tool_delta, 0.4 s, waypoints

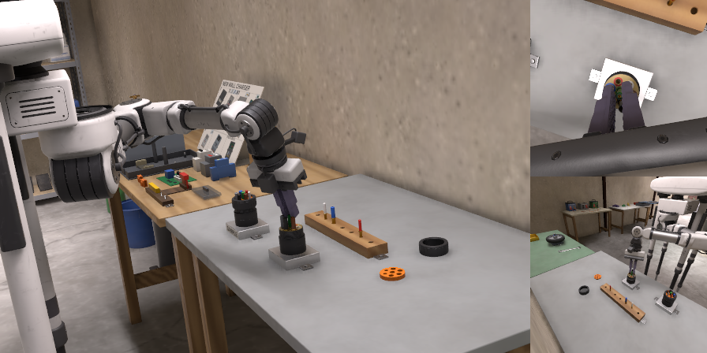R 3 438 1372, 20 94 26, 81 -1 -59, 10. Base. Camera 1408, -3 25 97, 99 11 0

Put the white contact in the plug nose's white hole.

R503500492500500500509 B500500500
